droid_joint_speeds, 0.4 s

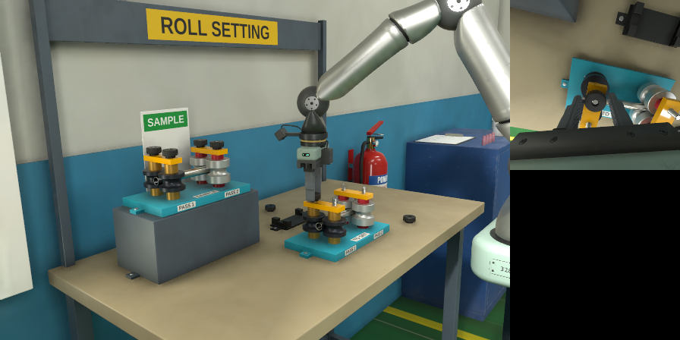R joints 75 23 12 107 -6 51 12, 238 -439 984, -1 -1 -100, -95 -30 1, 42. Torso joints 518. Base. Camera 1135 193 1272, -72 -66 -20, -67 74 -3

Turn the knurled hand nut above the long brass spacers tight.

[0.33, 0.05, 0.41, -0.01, -0.19, 0.03, -2.07, 0.62, 0.000, 0.000, 0.000, 0.000]
